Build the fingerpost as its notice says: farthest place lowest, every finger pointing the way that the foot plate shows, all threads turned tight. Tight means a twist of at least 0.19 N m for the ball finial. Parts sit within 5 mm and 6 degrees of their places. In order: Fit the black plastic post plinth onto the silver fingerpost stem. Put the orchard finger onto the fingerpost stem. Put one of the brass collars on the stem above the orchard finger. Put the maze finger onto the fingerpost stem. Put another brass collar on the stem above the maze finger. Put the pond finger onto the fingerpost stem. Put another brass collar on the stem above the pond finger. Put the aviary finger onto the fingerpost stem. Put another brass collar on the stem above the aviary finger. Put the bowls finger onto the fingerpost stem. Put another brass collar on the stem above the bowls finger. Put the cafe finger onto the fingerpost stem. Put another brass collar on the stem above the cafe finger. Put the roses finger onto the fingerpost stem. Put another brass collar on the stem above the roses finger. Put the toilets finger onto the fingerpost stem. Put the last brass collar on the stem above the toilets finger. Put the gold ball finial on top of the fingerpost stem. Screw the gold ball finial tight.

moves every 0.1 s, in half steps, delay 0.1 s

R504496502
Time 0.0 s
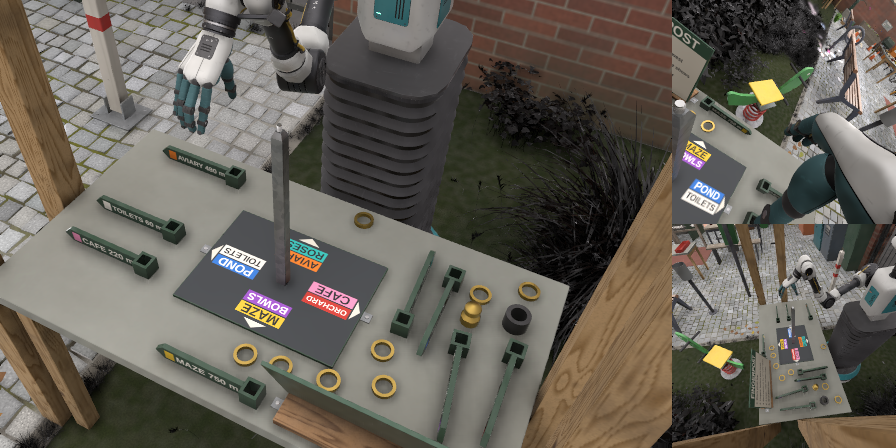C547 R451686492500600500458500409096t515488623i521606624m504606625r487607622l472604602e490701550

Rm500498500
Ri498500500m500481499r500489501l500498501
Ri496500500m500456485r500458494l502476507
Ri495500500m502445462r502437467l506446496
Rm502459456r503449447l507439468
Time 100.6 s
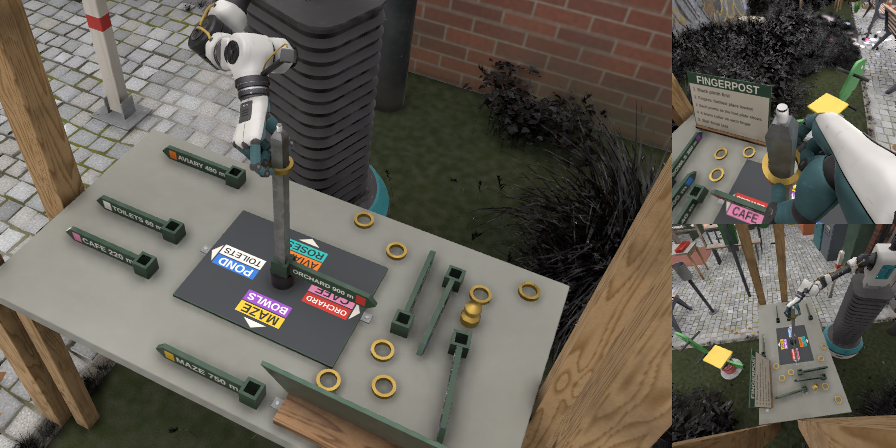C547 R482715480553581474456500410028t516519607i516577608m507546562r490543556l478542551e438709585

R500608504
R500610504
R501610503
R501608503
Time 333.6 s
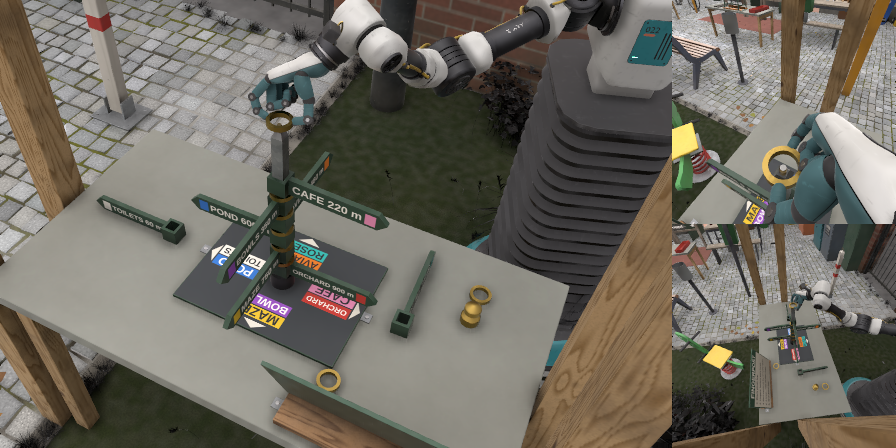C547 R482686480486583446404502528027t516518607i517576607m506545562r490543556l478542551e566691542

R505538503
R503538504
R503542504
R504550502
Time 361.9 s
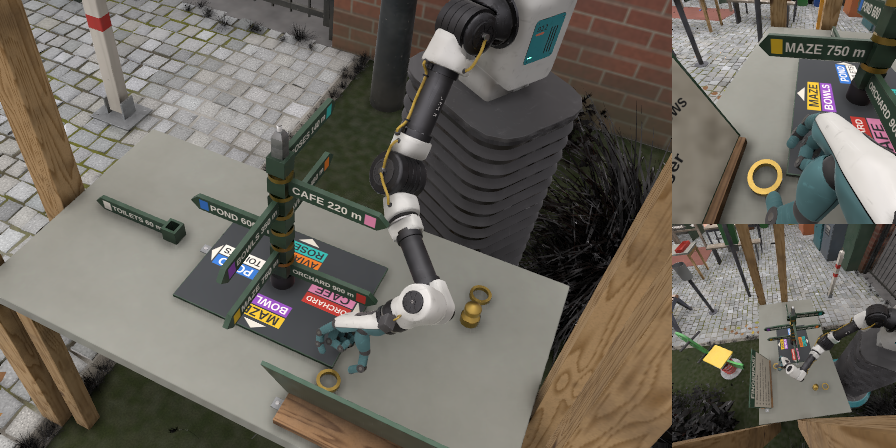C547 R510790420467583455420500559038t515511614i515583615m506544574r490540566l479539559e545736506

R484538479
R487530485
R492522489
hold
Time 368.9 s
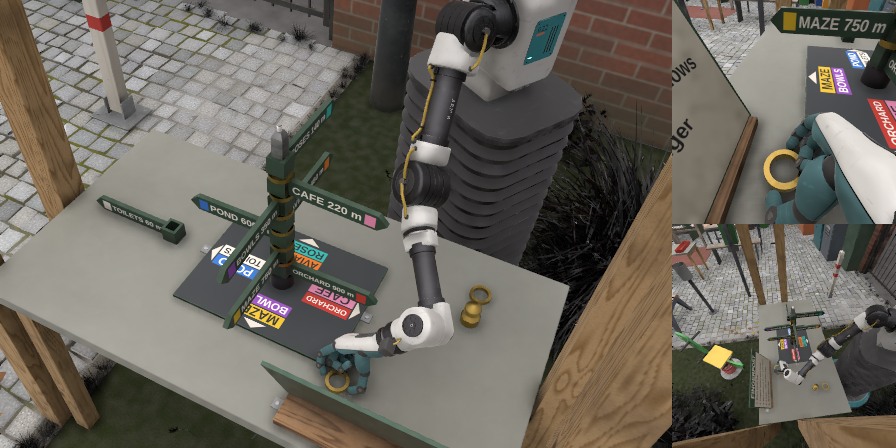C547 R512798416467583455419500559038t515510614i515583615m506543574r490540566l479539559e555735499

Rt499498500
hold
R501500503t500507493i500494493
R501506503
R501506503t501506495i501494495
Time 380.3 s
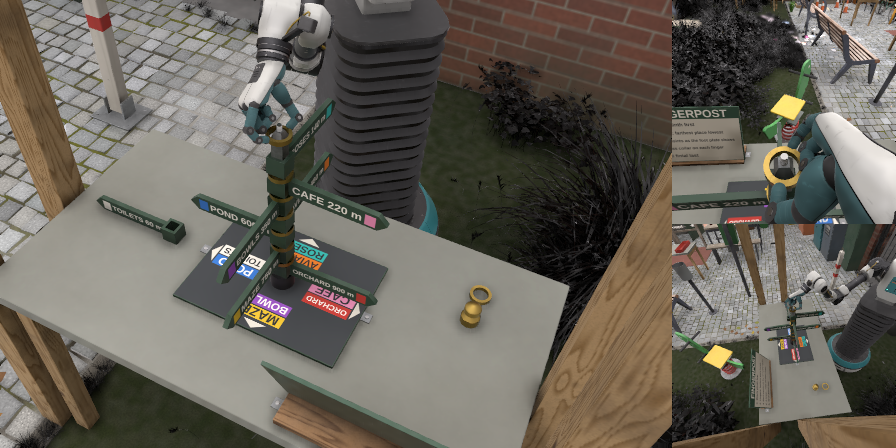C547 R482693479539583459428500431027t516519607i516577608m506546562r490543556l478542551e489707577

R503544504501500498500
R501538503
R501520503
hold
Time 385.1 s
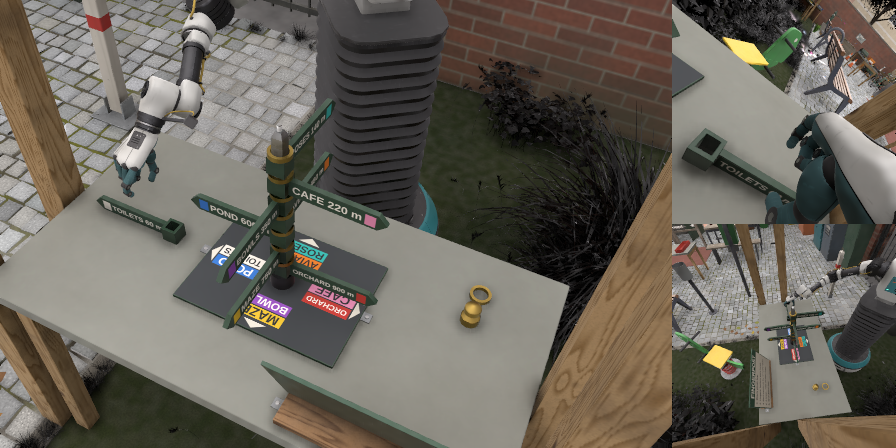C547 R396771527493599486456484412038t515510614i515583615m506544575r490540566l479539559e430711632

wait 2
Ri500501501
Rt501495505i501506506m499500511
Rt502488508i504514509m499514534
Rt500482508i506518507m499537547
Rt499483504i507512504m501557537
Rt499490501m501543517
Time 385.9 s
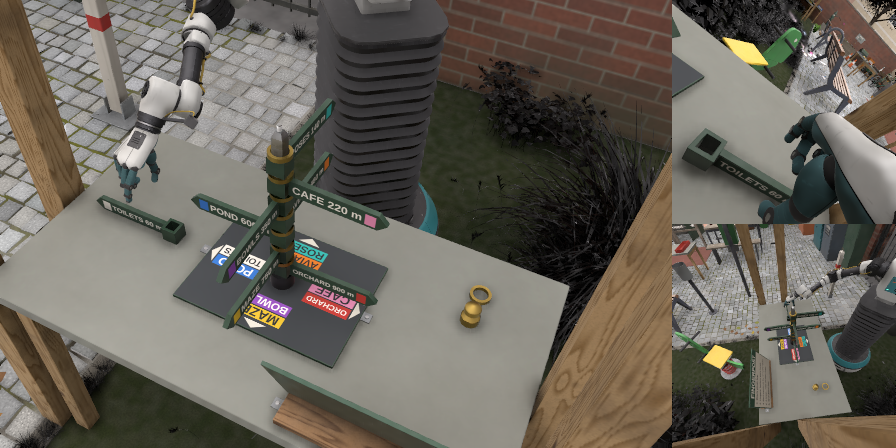C547 R396771527493599486456484412074t516495623i520601624m505566618r490540566l479539559e430711632

Ri503503500m501526502
Rt500499500m501512499
hold
R500504500t500511501i500487501m500488500
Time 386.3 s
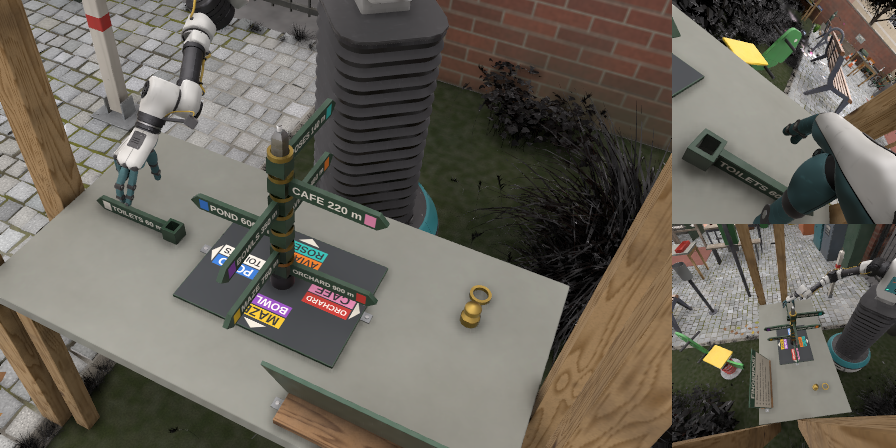C547 R396771527493599486456484412096t515488623i524605625m506604625r490540566l479539559e430711632

R499520497t500513502m500488500
R500538496t500514501i500489500m500488500
R499548493i500491499m500488500
R499552493i500490500m500488500
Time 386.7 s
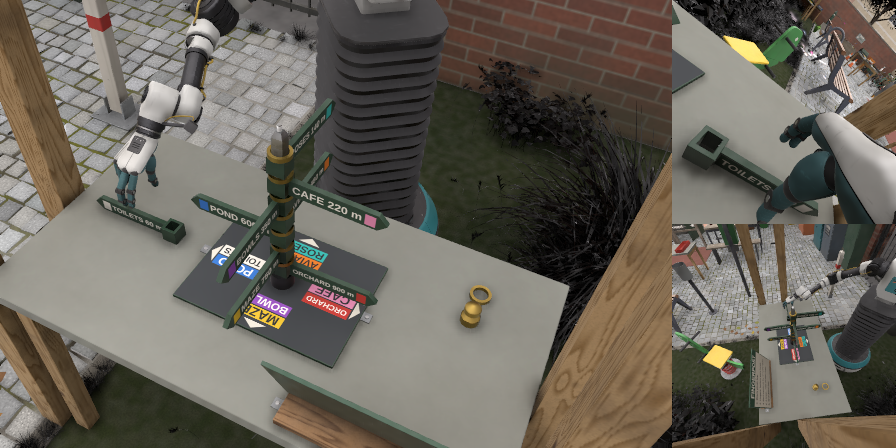C547 R395777526493599486456485411076t515501625i524591626m506592625r490540566l479539559e435718629

R499550493i500489500m500488500
R500544496t500501498i500488500m500488500
R499532497t500508500i500490500m500495500
R500520500t500511500i500495500m500495500
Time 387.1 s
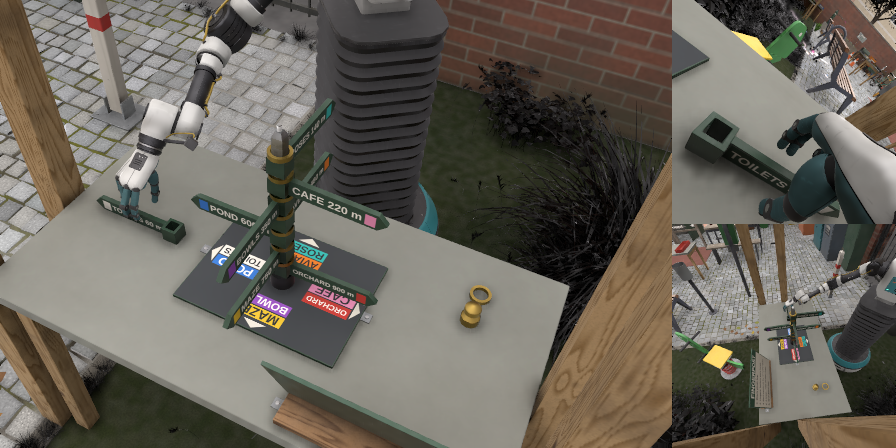C547 R395788524493599486456485411056t515505625i524577626m506576626r490540566l479539559e443724623

R502506501t500511500i500497500m500497500
Rt500510500i500499500
Rt500503499i500497499m500497499
Rt500511498i500493499m500493498r500500498l500501498
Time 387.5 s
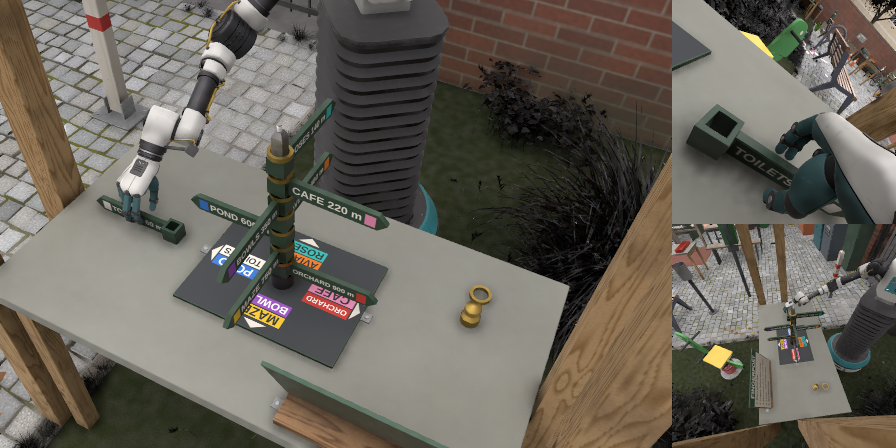C547 R395790524493599486456485411039t515518625i524572626m506572625r490540566l479539559e444724622

Rt500503500i500499500m500499500r499500500l500500501
Rt500509499i500498500m500498500r500500499l500500499
Rt499498501i500504501m500504501r500500501l500500501
Ri500503500
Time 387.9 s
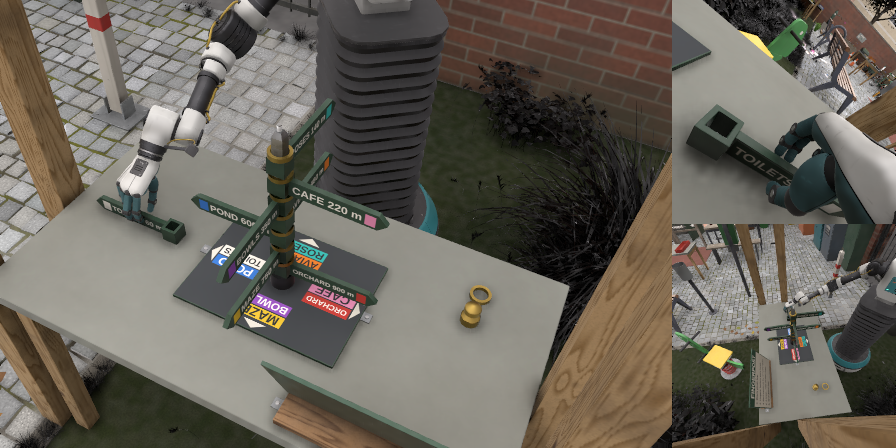C547 R394790524493599486456484411029t516525624i524569625m506569625r490540565l479539559e444724622

Rr500500501
Rt500498500
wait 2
Rt501509500i497493500m498493500
Rt502518499i498491500m497493502
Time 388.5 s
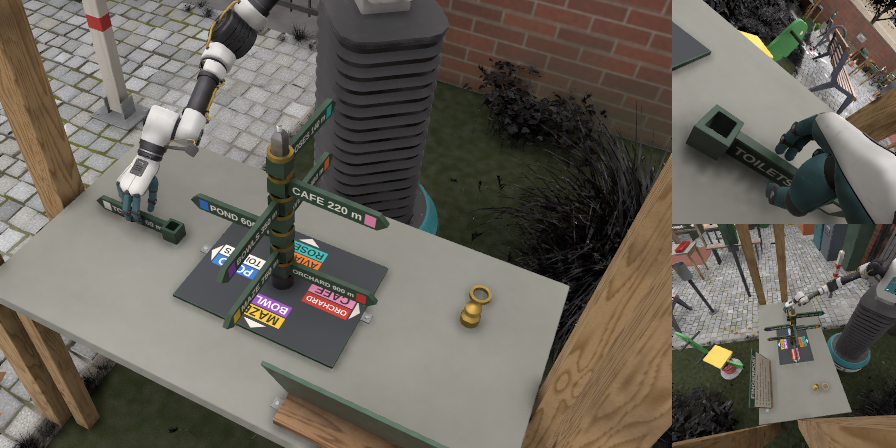C547 R394790524493599486456484412035t515521624i523572625m506572625r490540566l479539559e444724622

Rt503523495i499487496m498493501
Rt504524494i500487496m499493501
Rt504521493i500487495m500491499
Rt503524490i499487495m500491498
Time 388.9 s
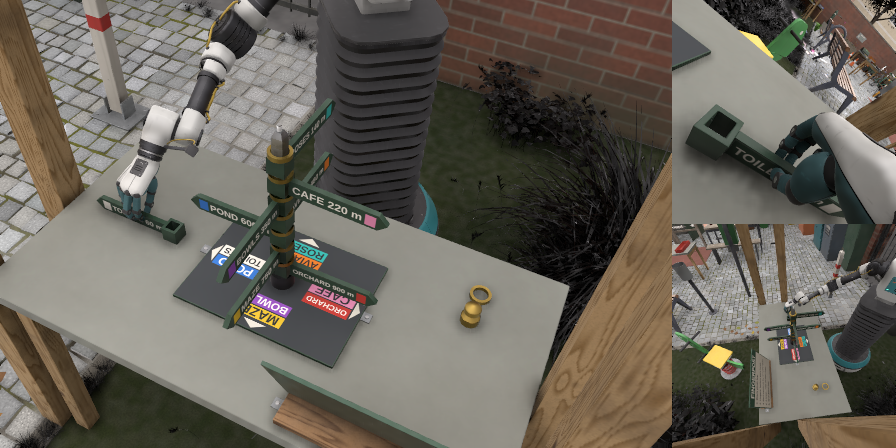C547 R394790524493599486456485412008t517540623i522563624m504563627r490540566l479539559e444724622

Rt503527486m501489497
R504494502t503528485m501489496
Rt503527486
hold
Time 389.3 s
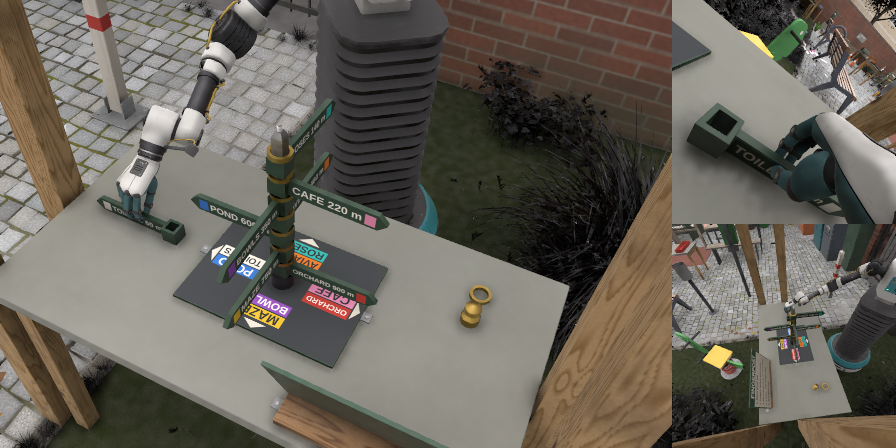C547 R395790524493599486456485411006t518543622i523564624m504563628r490540566l479539559e444724622

hold
R503476504
R504456502
R504434496
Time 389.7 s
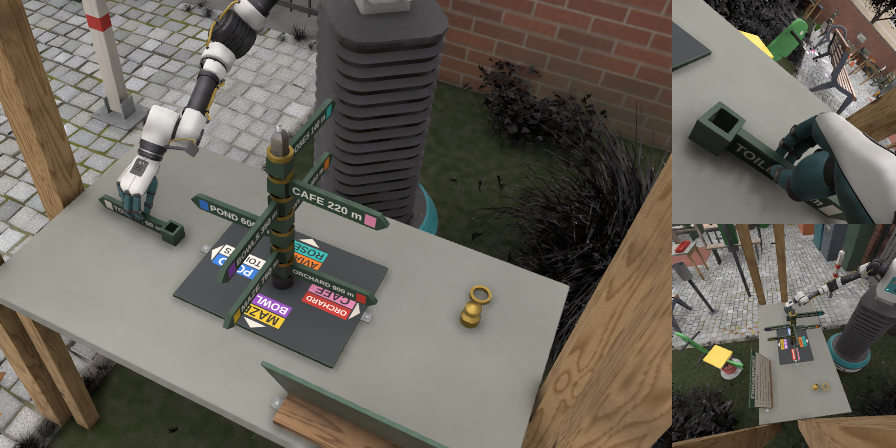C547 R395788524493599486456485411006t518543622i522564624m504563628r490540566l479539559e442723624

R507420490
R509416482499498502500
R510420476
R510434476
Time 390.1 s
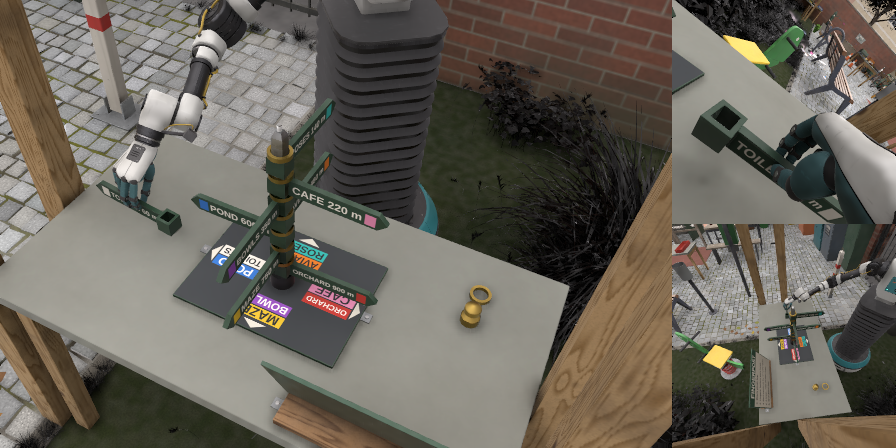C547 R396774521492599486457484411006t519543622i522565624m504563628r490540566l479539559e436717625

R508448479499500502500
R505470489
hold
hold
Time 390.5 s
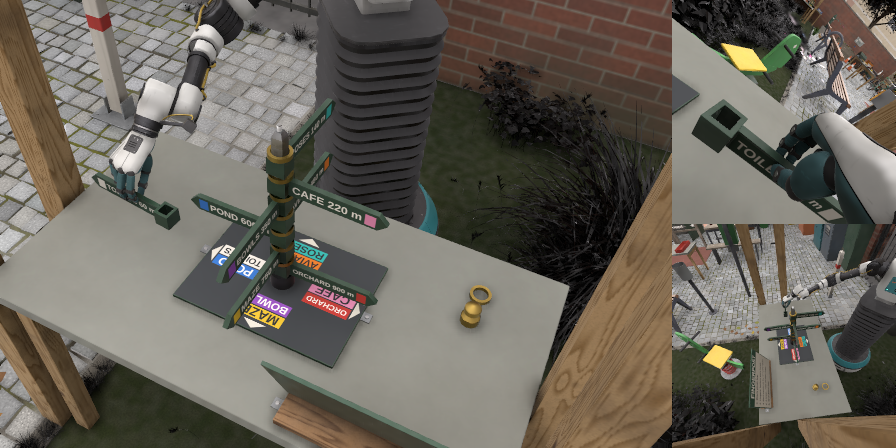C547 R396766517491599486457484411006t519543622i522565624m504563628r490540566l479539559e436715623

hold
R504476496499498502500
R508456484
R514428471500498504500
R521414468
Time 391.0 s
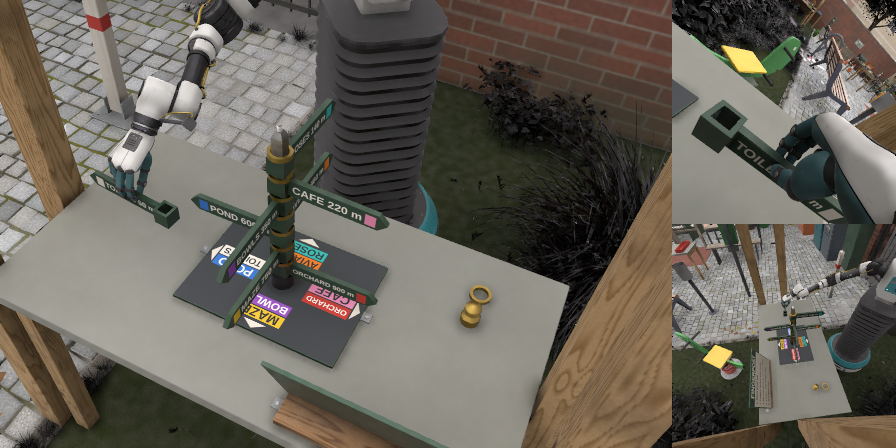C547 R397761514491599486458483411006t519543622i522565624m504563628r490540566l479539559e436714620

R526398466500498504500
R529394470500498504500
R532390476500496504500
R538392483500496504500
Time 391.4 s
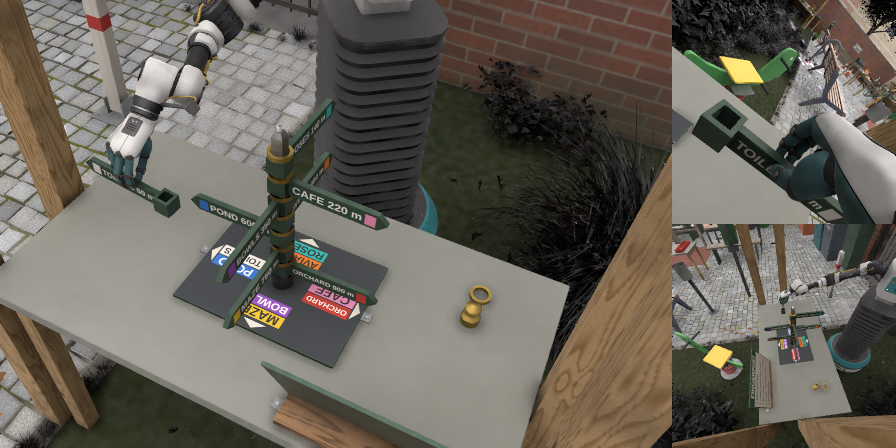C547 R402742507488598486460482410005t519543622i522565624m504563628r490540566l479539559e437710613

R541390489500498504500
R545390495500498504500
R547392499
R548392502501500503500
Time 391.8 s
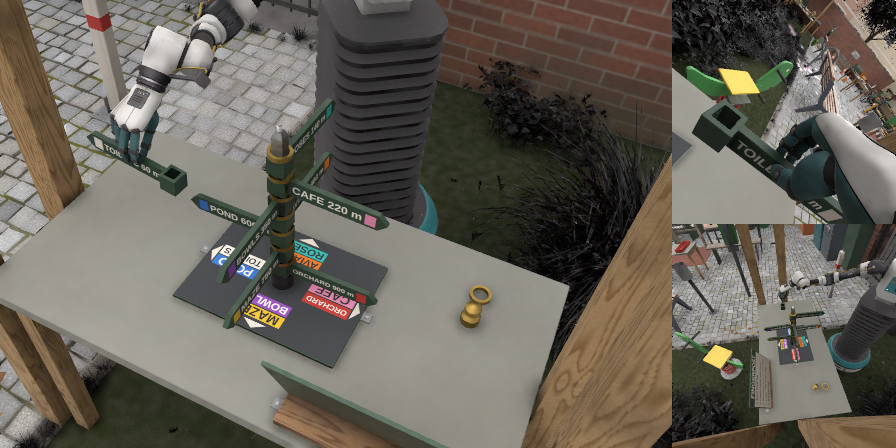C547 R410721505485598486462481409005t519543622i522565624m504563628r490540566l479539559e439706608

R549394500501502503500
R552394499501502503500
R555396498501502503500
R555396496
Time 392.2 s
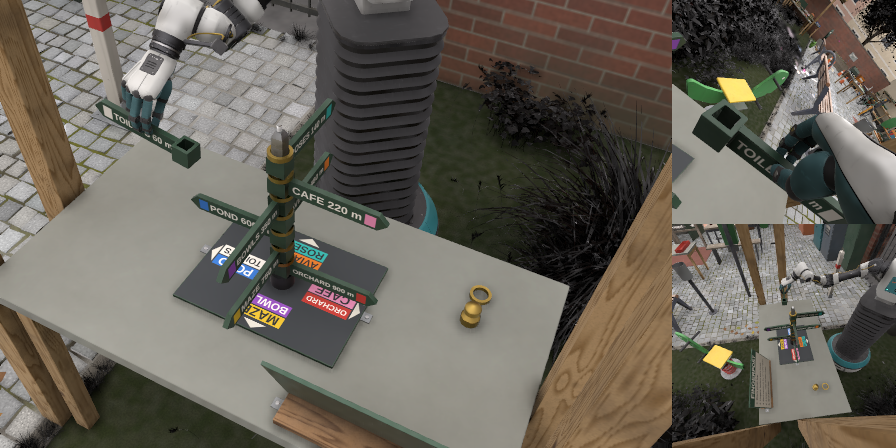C547 R419701504483598487461481410005t519543622i522565624m504563628r490540566l479539559e448704595

R562400493499502502500
R566406488499500502500
R573412483501498503500
R581418480501496503500
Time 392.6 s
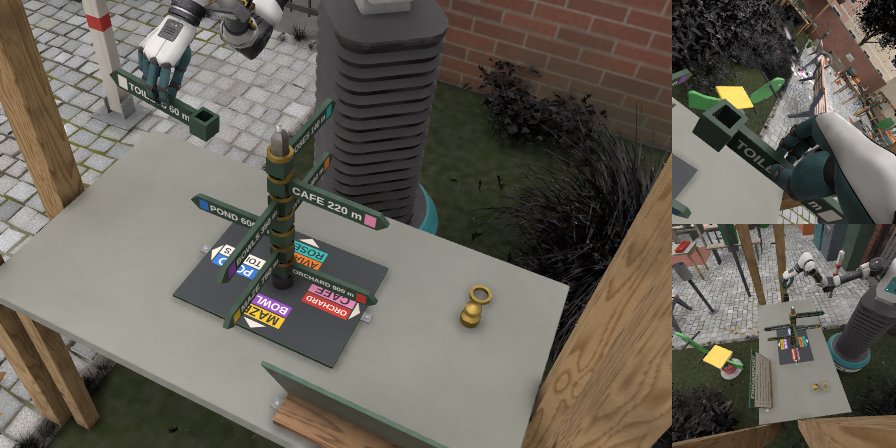C547 R431682502482597487461481410005t519543622i522565624m504562628r490540566l479539559e465696580

R587428478501494503500
R590436476501490503500
R591446474499488502500
R589460475499488502500
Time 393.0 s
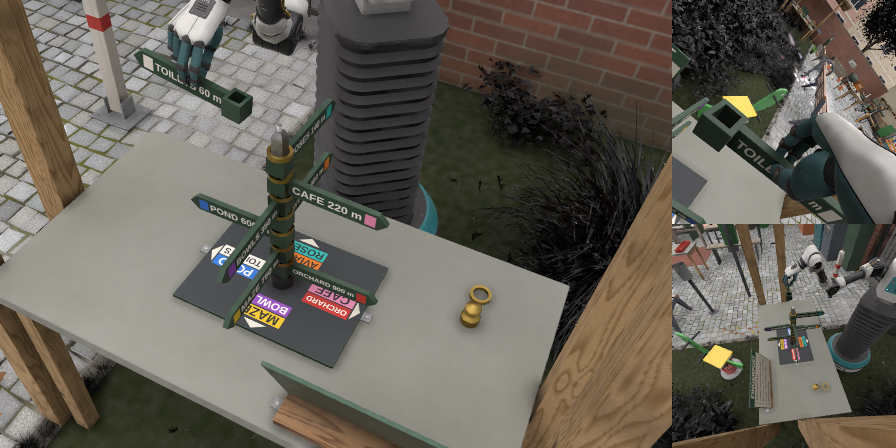C547 R449669496481597487466481408005t519543622i522565624m504562628r490540566l479539559e482687571

R575478479500488500500
R557492484500490500500
R530498493
hold
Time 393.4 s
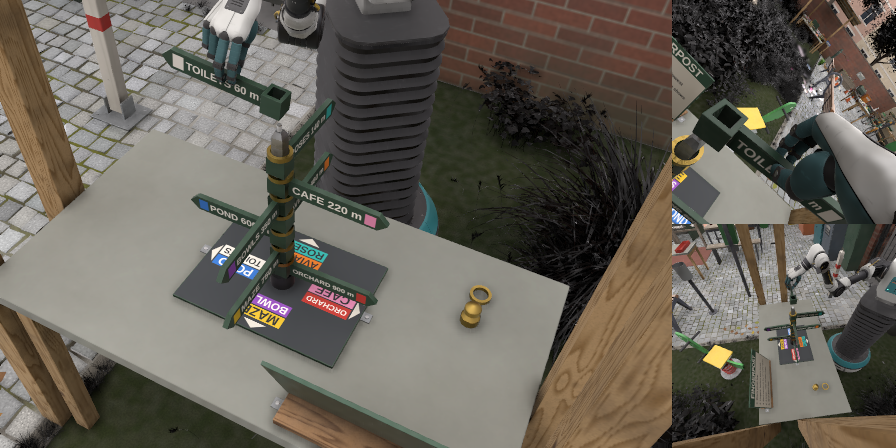C547 R463666491481597486473481405005t519543622i522565624m504562628r490540566l479539559e491684569

R503496504
hold
hold
hold
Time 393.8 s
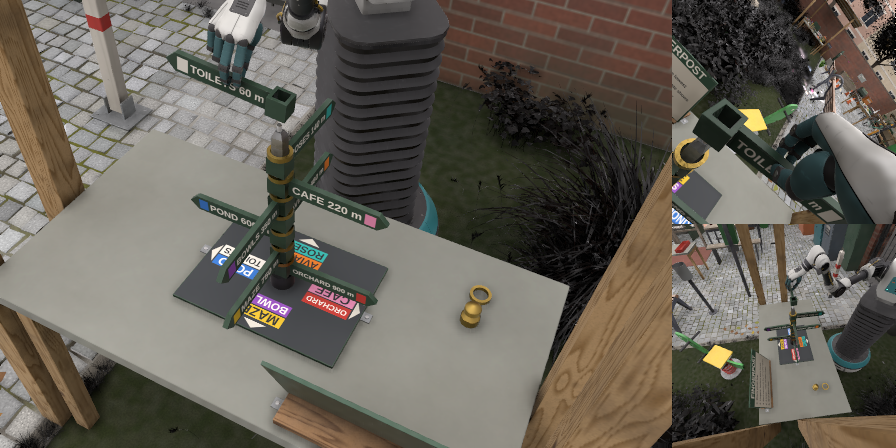C547 R463666491481597486473481405005t519543622i522565624m504562628r490540566l479539559e491684569

R503504504504504502500
R501514503505506503500
R501522503506506501500
R501524503
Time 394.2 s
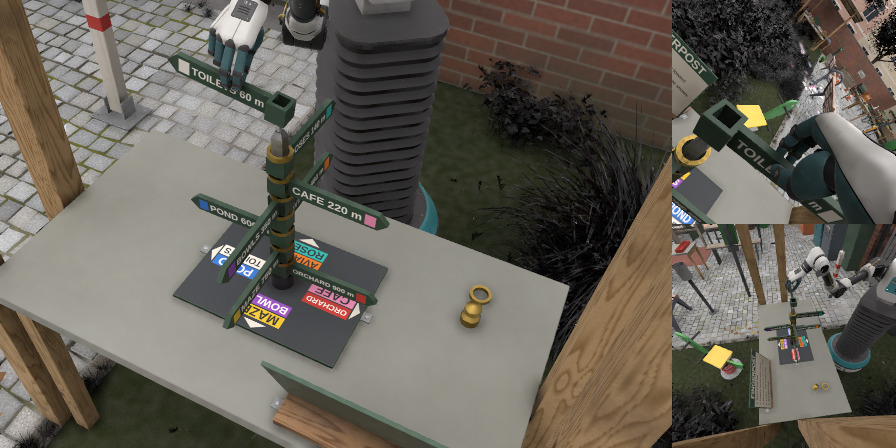C547 R463669491480597490471484406005t519543622i522565624m504562628r490540566l479539559e491685569

R503524504502502501500
R503524504
R503522504
R503524504
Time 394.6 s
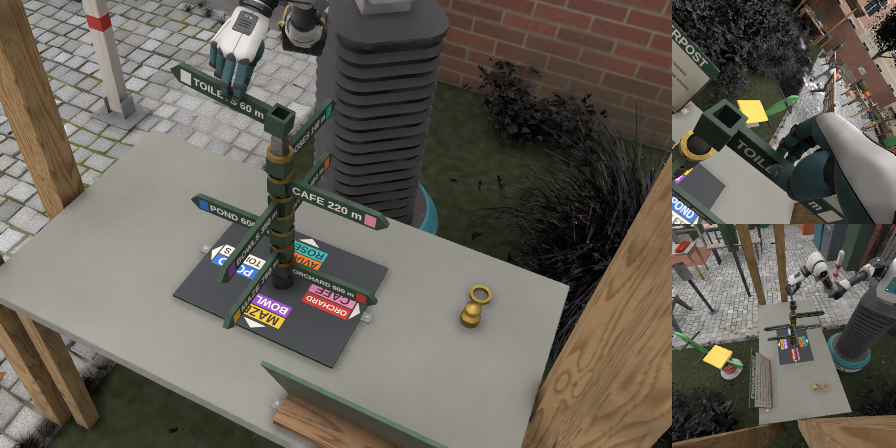C547 R463676491480597491470485406005t519543622i522565624m504562628r490540566l479539559e491690570

R502522505
R503522504
R501524503498500499500
R501524503497500496500
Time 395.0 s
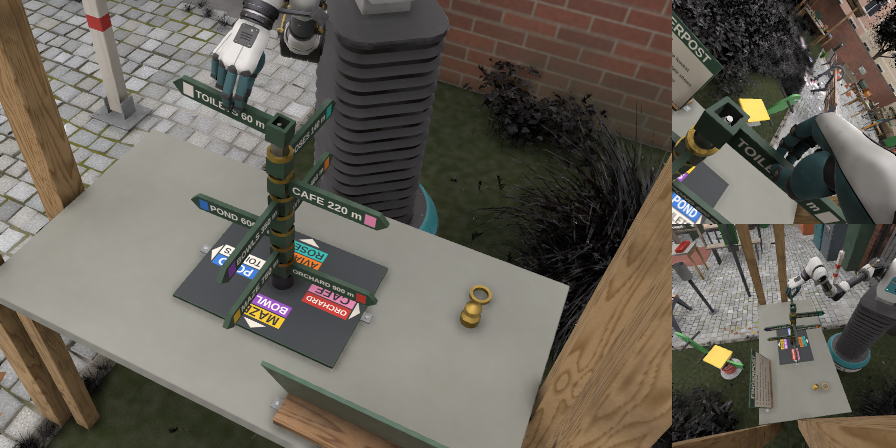C547 R463681491480597490470484406005t519543622i522565624m504562628r490540566l479539559e490695572

R503524504
R504524504499500497500
R505524503499500497500
R506524501
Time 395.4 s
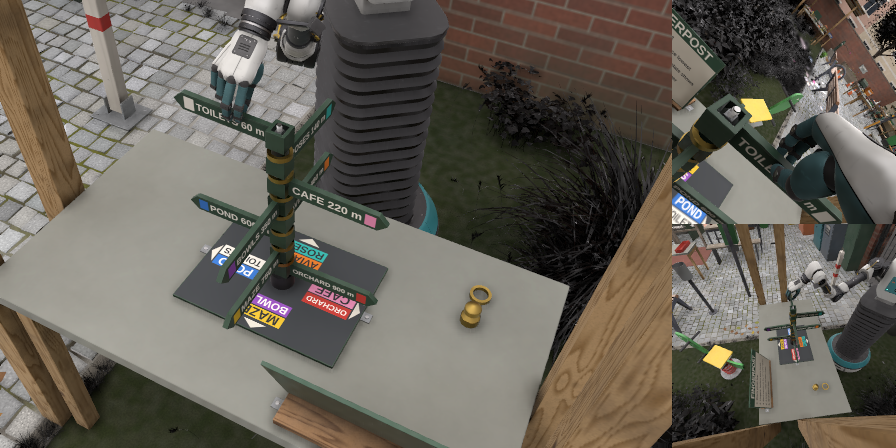C547 R462687492482598489469484406005t519543622i522565624m504563628r490540566l479539559e488700574

R506514501
hold
hold
Rt501520491i499488496m500492497
Rt500507497i500496499m500497499
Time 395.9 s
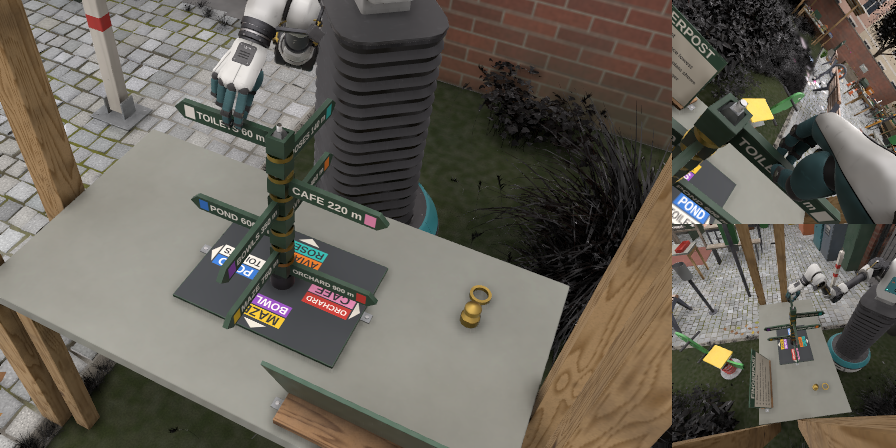C547 R462690491482598489469484406006t519543622i522565624m504563628r490540566l479539559e487702575

R508494502t500499500i500501500m500501500
R508490502t500497500i500503500m500503500
R507476504t500496500i500505500m500505499
R504460504t499478501i500517501m501514498
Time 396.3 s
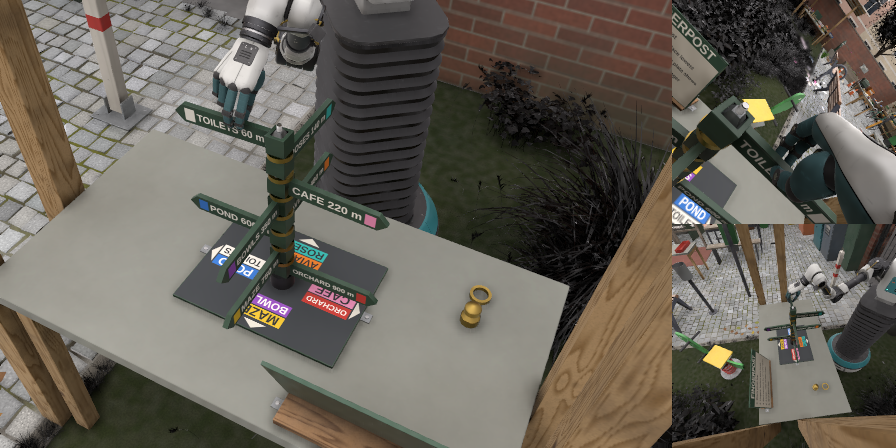C547 R464688491482598489469484406012t518540623i522568624m503566628r490540566l479539559e488701574

R504438506t498479502i501516501m502512498
R503422508503500499500t497484501i501508500m502507498
R498414513511502496500i501497500m502500499
R495420515519504494500t499498500i501492500
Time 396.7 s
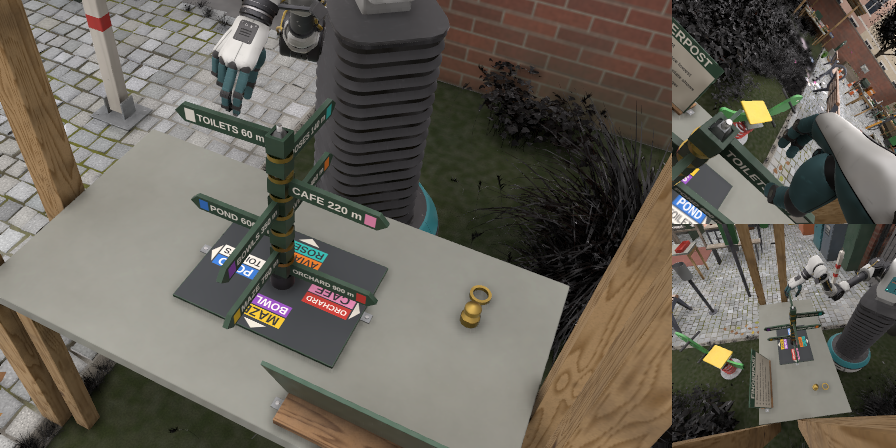C547 R463674492483598492469487406044t516520624i523581625m506577626r490540566l479539559e490689570

R490432515520504492500t499498500
R490448515516502495500i500497500
R492468512510502498500
hold
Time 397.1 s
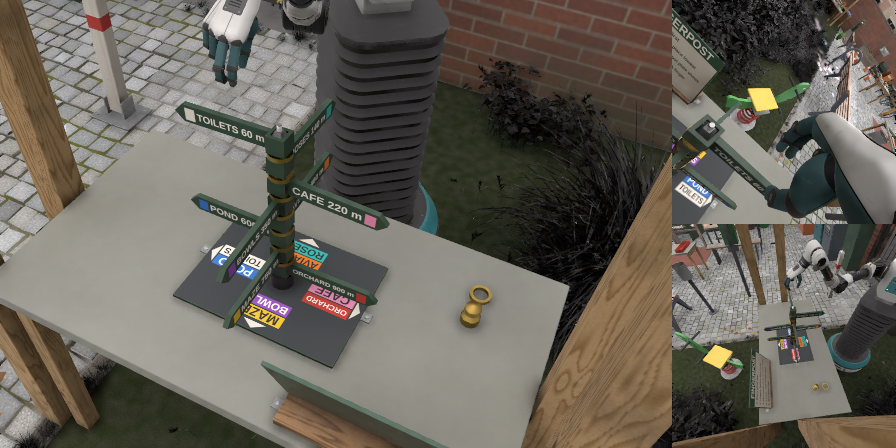C547 R461664495488599504466500406042t515518624i524575625m506576626r490540566l479539559e491673568

R503496504500500500500
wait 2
Rt500499500i500502500m500499499
Rt500493501i499509501m499490495
Rt500482501i496520501m499477480
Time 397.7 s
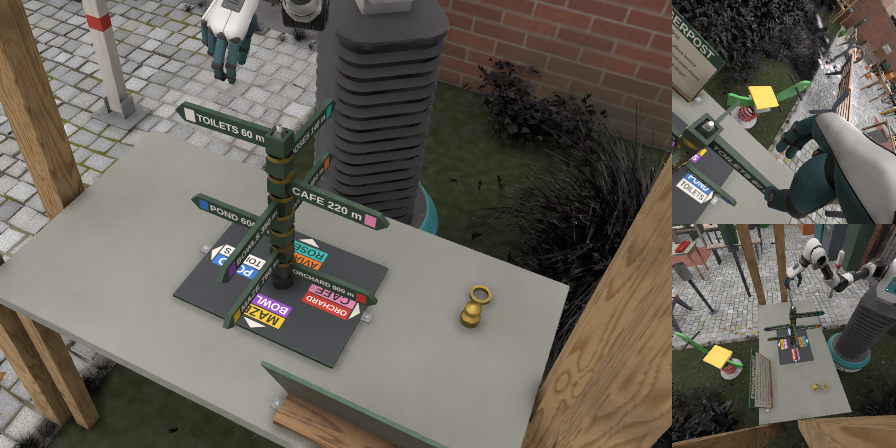C547 R462664495488599504466500406043t515518624i524576625m506575625r490540566l479539559e491673568

Rt500477500i494522500m500471461
Rt500477498i494518498m501480457
Ri495511497m501493472
hold
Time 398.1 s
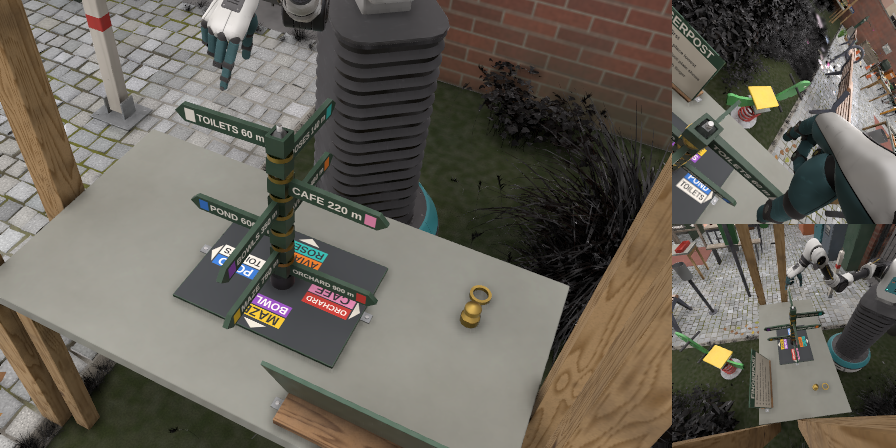C547 R462664495488599504466500406066t515492624i517602625m506544581r490540566l479539559e491673568

Rm500500496
Rm500499498
hold
B502503500
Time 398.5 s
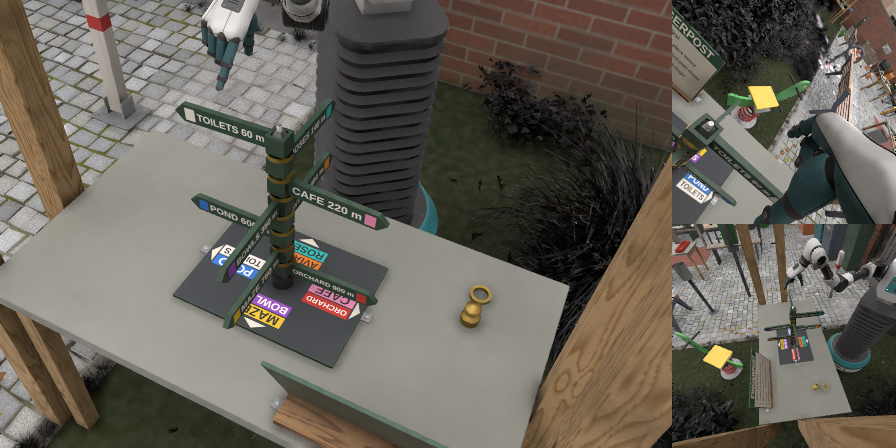C547 R462664495488599504466500406071t515488623i515605624m506544574r490540566l479539559e491673568

B506510500
B511518500
B516526501
B520533501
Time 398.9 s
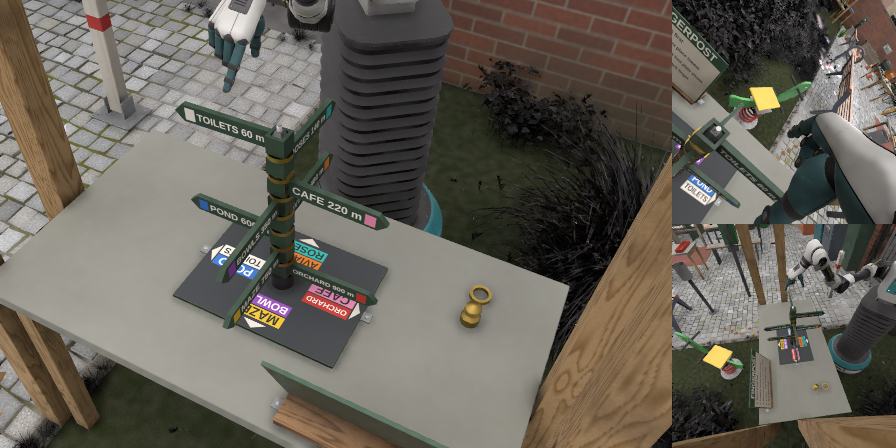C547 R469664493488599504467500406071t515488623i515605624m506543574r490540566l479539559e500673565

B524539501
B527545501
B530550501
B532553501
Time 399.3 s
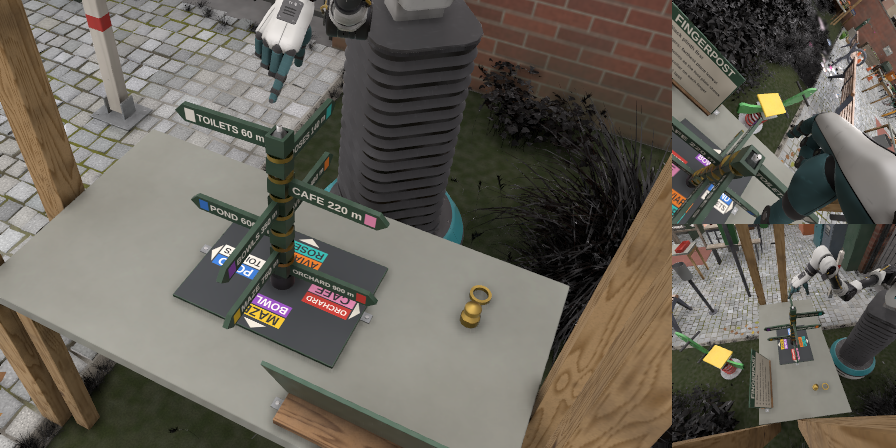C547 R491664486488599504467500406071t515488623i515605624m506543574r490540566l479539559e521673559

B535557501
B536558501
B537560501
B536559501
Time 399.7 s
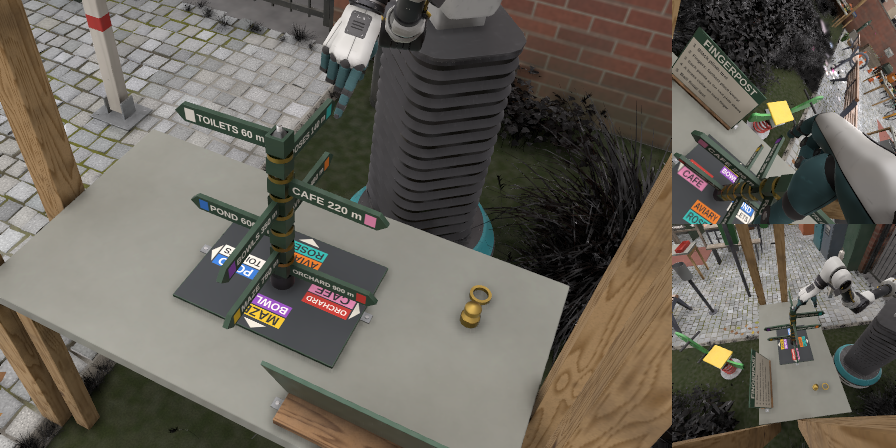C547 R520664476487599504467500406071t515488623i515605624m506543574r490540566l479539559e549673549

B536559501
B535558501
B532554501
B531551501
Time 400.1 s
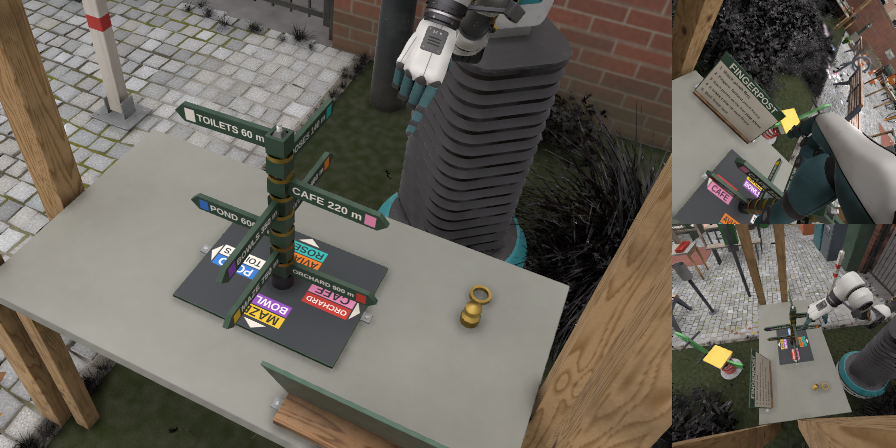C547 R548664467487599504467500405071t515488623i515605624m506543574r490540566l479539559e576673541

B528545501
B525540501
B520534501
B516527501
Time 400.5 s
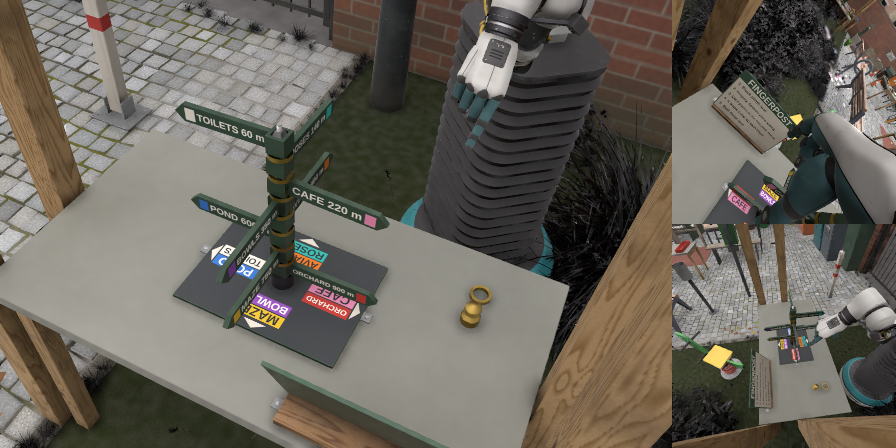C547 R568664461487599504467500405071t515488623i515605624m506543574r490540566l479539559e596673534

B512519501
B507512500
hold
hold
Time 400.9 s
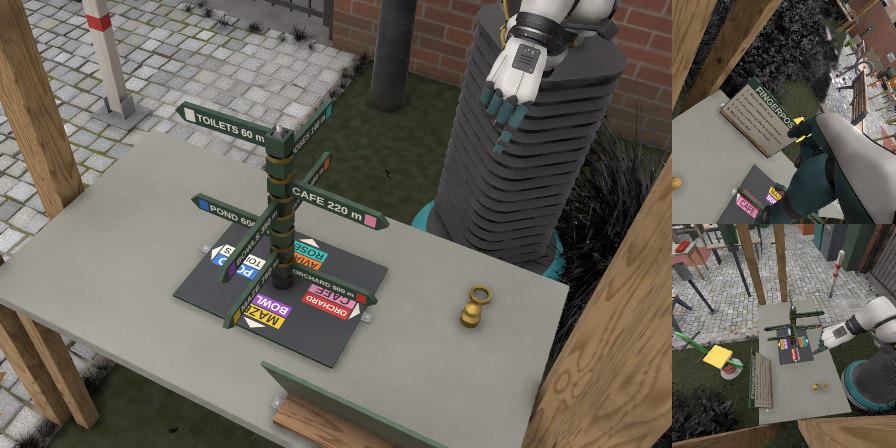C547 R575664459487599504468500405071t515488623i515605624m506543574r490540566l479539559e603673532

hold
hold
hold
hold
